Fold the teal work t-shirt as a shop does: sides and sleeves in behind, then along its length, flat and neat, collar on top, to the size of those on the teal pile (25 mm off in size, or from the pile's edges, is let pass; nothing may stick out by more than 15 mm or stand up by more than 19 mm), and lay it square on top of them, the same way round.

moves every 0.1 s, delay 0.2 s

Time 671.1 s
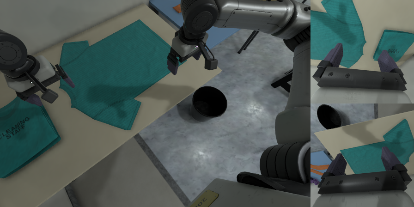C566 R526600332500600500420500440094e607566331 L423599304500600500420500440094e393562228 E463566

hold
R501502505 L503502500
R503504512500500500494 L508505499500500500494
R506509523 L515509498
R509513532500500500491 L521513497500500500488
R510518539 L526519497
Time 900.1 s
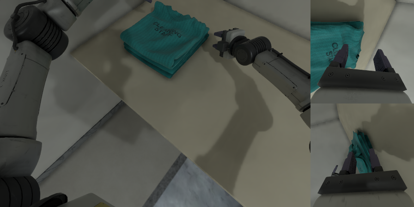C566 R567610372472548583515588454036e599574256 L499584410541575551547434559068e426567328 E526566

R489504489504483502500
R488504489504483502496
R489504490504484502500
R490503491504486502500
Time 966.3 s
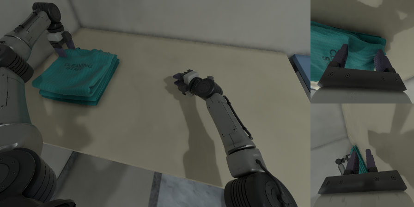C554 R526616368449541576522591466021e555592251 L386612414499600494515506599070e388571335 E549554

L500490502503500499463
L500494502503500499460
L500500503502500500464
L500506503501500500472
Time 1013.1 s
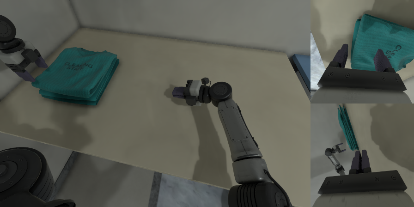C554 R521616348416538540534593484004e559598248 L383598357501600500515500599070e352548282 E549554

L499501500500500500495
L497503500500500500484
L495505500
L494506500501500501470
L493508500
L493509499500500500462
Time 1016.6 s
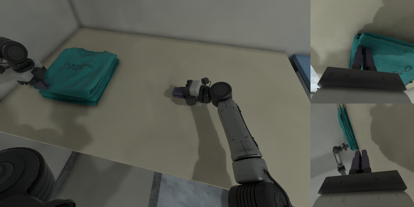C554 R521616348416538540534593484004e559598248 L378617357500600500515500599007e351553282 E549554

L503501497
L503502497
L503502497
L503501497
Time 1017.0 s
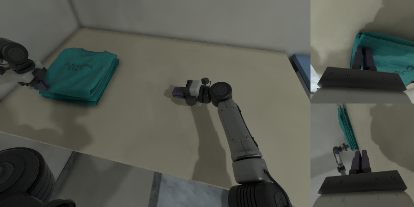C554 R521616348416538540534593484004e559598248 L379618355500600500515500599008e351553281 E549554

L504501497
L504502497
R501500500 L503502497
L503502497
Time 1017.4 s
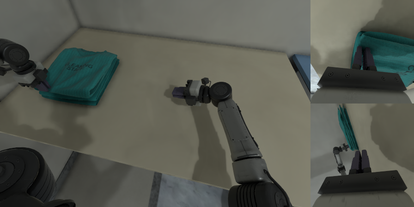C554 R521616348416538540534593484004e559598248 L380618354499600500515500599008e351553281 E549554

L504502497
hold
L502502498
hold
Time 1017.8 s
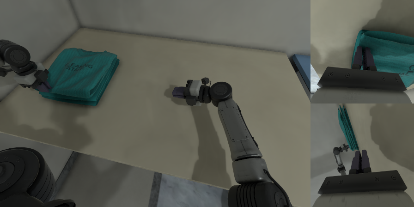C554 R521616348416538540534593484004e559598248 L381618354499600500515500599008e351553280 E549554

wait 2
L501504499
L501505499
L501506499
hold
L502506498
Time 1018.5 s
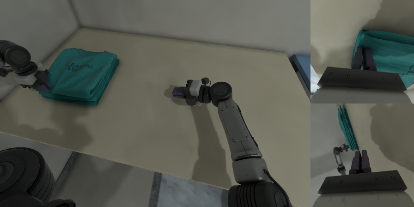C554 R521616348416538540534593484004e559598248 L381619354499600501515499599008e351553280 E549554

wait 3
L502503498499500499500
L502499498
L502493498
L502486498499500499512
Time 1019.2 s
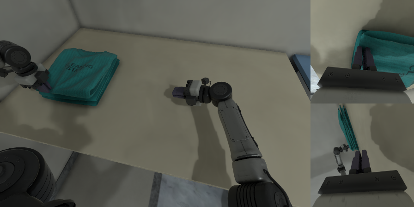C554 R521616348416537540534593484004e559598248 L381618354500600501515499599008e351553280 E549554

L502480500
L501477501499500500536
L502476503
L503476505500500500540
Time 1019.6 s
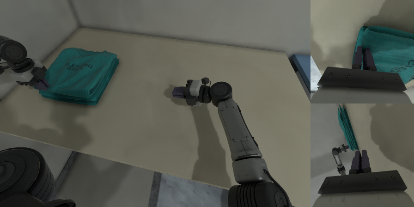C554 R521616348416538540534593484004e559598248 L382613353501600500515500599007e350551279 E549554

L503479506500500500540
L503482507500500500540
L503487506500500499537
L502491504
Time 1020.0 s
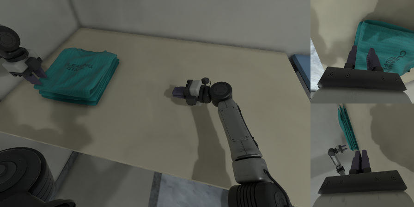C554 R521616348416538540534593484004e559598248 L383604355500600499515500599033e351549280 E549554

L501495502500500500500
hold
hold
hold
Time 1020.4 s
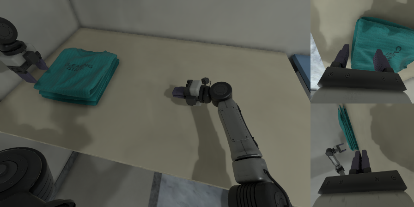C554 R521616348416538540534593484004e559598248 L384599357501600499515500599069e352548282 E549554

L504501499500500500497
L510501498500500500490e500504503
L518501496
L525501495500500500480
L530502494
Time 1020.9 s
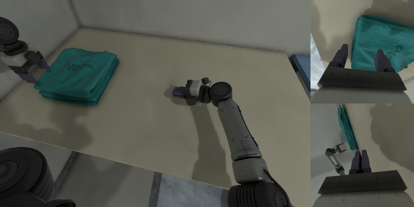C554 R521616348416538540534593484004e559598248 L386599356501600499515501599070e352548282 E549554

L533504493500500500482
L534504492
L534505492500500500489
L534506492
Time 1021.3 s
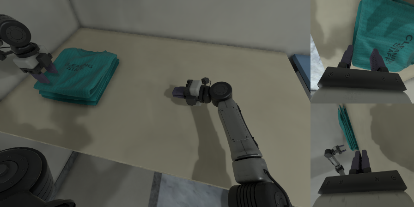C554 R521616348416538540534593484004e559598248 L397600354501600500514500599042e353549285 E549554

L534506492500500500488
L533507492
L532508492500500500488
L530509492e507508519
